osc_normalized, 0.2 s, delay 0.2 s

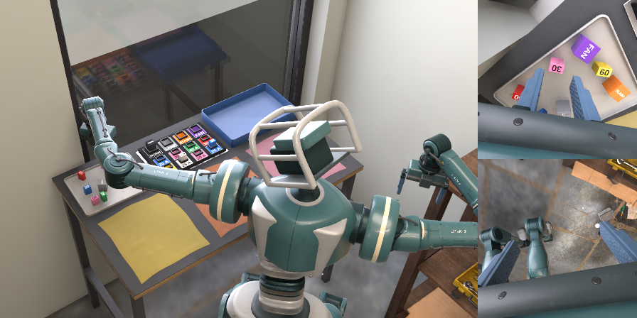R 327 -321 153, 0 0 -100, -1 -100 0, 110. L 236 736 77, 1 -1 -100, 6 -100 1, 37. Base. Camera -1021 -112 1493, 69 19 -70, 30 -95 3

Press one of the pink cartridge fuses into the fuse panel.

[0.000, 0.000, 0.000, 0.000, 0.000, 0.000, -1.00, -0.001, 0.000, -0.015, 0.000, 0.000, 0.000, 0.33, 0.000, 0.000, 0.000]
